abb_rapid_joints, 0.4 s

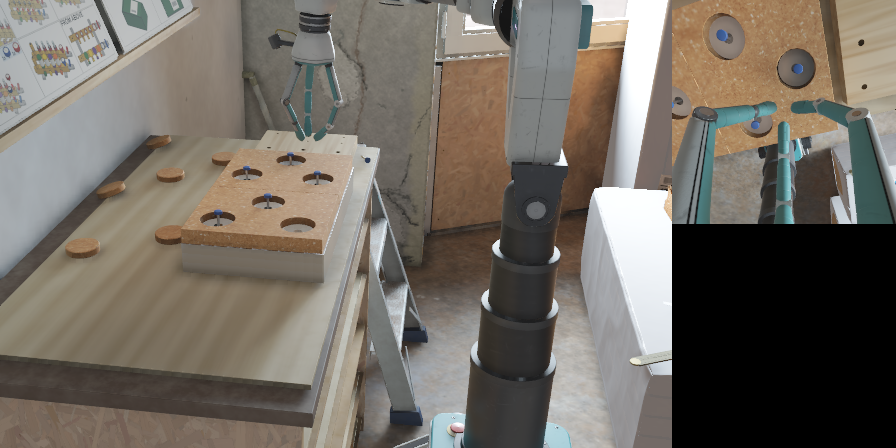R joints 87 51 -80 117 -92 96 20, 427 -150 158, 5 1 -100, -71 -70 -4, 20, tips 0 -17 200, 14 8 199, -14 8 199. Torso joints 382. Base. Camera 170 1370 690, 12 -90 -43, -99 -14 1
MoveAbsJ [87.1,51.1,-79.7,116.6,-91.9,96.1,20.2], vmax, fine, tool0;
g_MoveTo 20.2;
Set_thumb [0.0,-16.8,199.7];
Set_index [14.3,8.0,199.3];
Set_middle [-14.4,7.8,199.0];
Set_torso [382.0];
Set_base [0.0,0.0,0.0];

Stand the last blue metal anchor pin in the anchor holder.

MoveAbsJ [82.1,72.7,-81.1,126.1,-95.6,89.3,36.2], vmax, fine, tool0;
Set_thumb [0.0,-16.6,200.0];
Set_index [13.7,8.1,198.7];
Set_middle [-14.6,8.0,199.1];
Set_torso [383.2];
Set_base [-0.1,0.0,0.0];
